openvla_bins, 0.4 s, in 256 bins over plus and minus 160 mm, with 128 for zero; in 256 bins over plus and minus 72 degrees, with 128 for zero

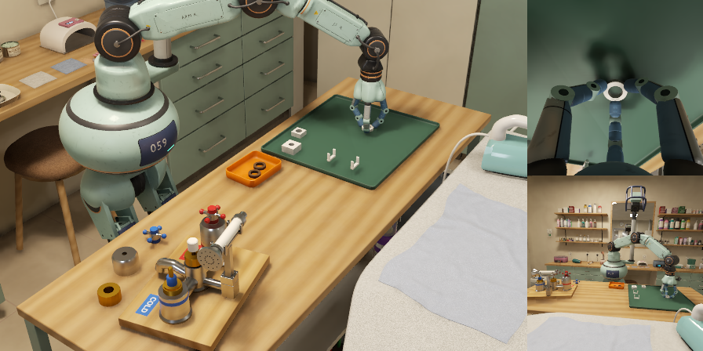R 303 -148 2031, 2 84 54, 73 36 -59, 28, tips 0 -21 146, 19 11 146, -20 12 146. Base. Camera 996, -2 -84 -54

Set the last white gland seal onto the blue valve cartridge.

128 116 121 128 128 128 24 128 128 128 128 128 128 128 128 128 128 128 128
